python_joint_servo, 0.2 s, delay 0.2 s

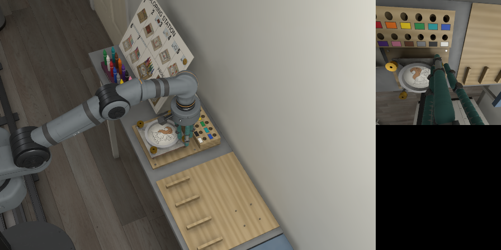R joints 8 -6 61 40 -28 91 -75, 729 -47 918, 3 -1 -100, 71 -70 3, 31. Torso joints 740. Base. Camera 299 -895 2295, 27 53 -81, 91 -41 4
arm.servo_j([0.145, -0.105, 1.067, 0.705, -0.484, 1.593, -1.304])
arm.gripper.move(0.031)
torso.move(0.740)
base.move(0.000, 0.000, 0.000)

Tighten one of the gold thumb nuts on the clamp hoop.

arm.servo_j([0.063, 0.005, 1.046, 0.752, -0.465, 1.555, -0.451])
arm.gripper.move(0.000)
